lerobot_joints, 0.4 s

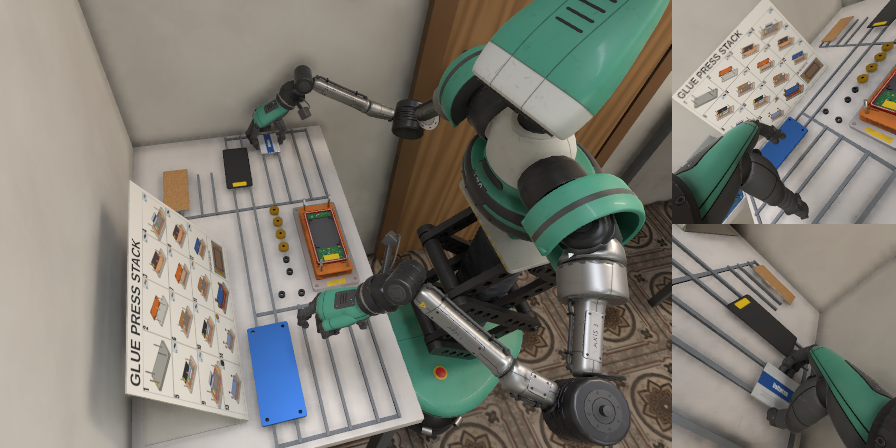R joints 18 34 18 100 37 -79 -11, 521 -454 16, 0 -4 -100, 100 1 0, 51, tips 15 13 124, 24 79 125, 7 79 125, -10 40 59, -21 40 53. L joints 59 64 -46 124 59 -73 34, 496 191 119, -1 0 -100, -95 32 1, 96, tips 15 9 124, 24 -102 125, 7 -102 125, -10 -40 66, -21 -39 60. Torso joints 208. Base. Camera 647 577 948, -20 -59 -78, -97 25 6
{"right_j1.pos": 17.5, "right_j2.pos": 33.8, "right_j3.pos": 18.1, "right_j4.pos": 99.6, "right_j5.pos": 36.9, "right_j6.pos": -79.0, "right_j7.pos": -11.1, "right_grip.pos": 54, "right_thumb_x.pos": 14.7, "right_thumb_y.pos": 12.8, "right_thumb_z.pos": 124.4, "right_index_x.pos": 24.0, "right_index_y.pos": 79.1, "right_index_z.pos": 125.4, "right_middle_x.pos": 6.5, "right_middle_y.pos": 79.3, "right_middle_z.pos": 125.2, "right_ring_x.pos": -9.7, "right_ring_y.pos": 40.0, "right_ring_z.pos": 58.9, "right_little_x.pos": -21.2, "right_little_y.pos": 39.9, "right_little_z.pos": 53.4, "left_j1.pos": 58.7, "left_j2.pos": 63.6, "left_j3.pos": -46.3, "left_j4.pos": 123.7, "left_j5.pos": 59.1, "left_j6.pos": -73.2, "left_j7.pos": 34.1, "left_grip.pos": 100, "left_thumb_x.pos": 15.3, "left_thumb_y.pos": 8.9, "left_thumb_z.pos": 124.0, "left_index_x.pos": 24.2, "left_index_y.pos": -102.1, "left_index_z.pos": 125.5, "left_middle_x.pos": 6.6, "left_middle_y.pos": -102.4, "left_middle_z.pos": 125.5, "left_ring_x.pos": -10.2, "left_ring_y.pos": -40.1, "left_ring_z.pos": 65.7, "left_little_x.pos": -21.2, "left_little_y.pos": -38.8, "left_little_z.pos": 59.8, "t1.pos": 208.3, "forward.pos": 0.0, "left.pos": 0.0, "turn_left.pos": 0.0}

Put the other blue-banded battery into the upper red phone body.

{"right_j1.pos": 19.0, "right_j2.pos": 33.2, "right_j3.pos": 17.1, "right_j4.pos": 107.6, "right_j5.pos": 35.2, "right_j6.pos": -86.2, "right_j7.pos": -5.8, "right_grip.pos": 38, "right_thumb_x.pos": 15.7, "right_thumb_y.pos": 25.8, "right_thumb_z.pos": 122.7, "right_index_x.pos": 22.9, "right_index_y.pos": 72.8, "right_index_z.pos": 125.0, "right_middle_x.pos": 6.3, "right_middle_y.pos": 73.9, "right_middle_z.pos": 124.3, "right_ring_x.pos": -9.7, "right_ring_y.pos": 41.1, "right_ring_z.pos": 56.7, "right_little_x.pos": -21.1, "right_little_y.pos": 40.7, "right_little_z.pos": 52.0, "left_j1.pos": 58.7, "left_j2.pos": 63.6, "left_j3.pos": -46.3, "left_j4.pos": 123.7, "left_j5.pos": 59.1, "left_j6.pos": -73.1, "left_j7.pos": 34.1, "left_grip.pos": 100, "left_thumb_x.pos": 15.4, "left_thumb_y.pos": 9.0, "left_thumb_z.pos": 124.2, "left_index_x.pos": 24.0, "left_index_y.pos": -101.2, "left_index_z.pos": 125.5, "left_middle_x.pos": 6.6, "left_middle_y.pos": -102.5, "left_middle_z.pos": 125.5, "left_ring_x.pos": -10.3, "left_ring_y.pos": -40.0, "left_ring_z.pos": 65.7, "left_little_x.pos": -20.9, "left_little_y.pos": -38.9, "left_little_z.pos": 59.9, "t1.pos": 208.5, "forward.pos": 0.0, "left.pos": 0.1, "turn_left.pos": 0.0}
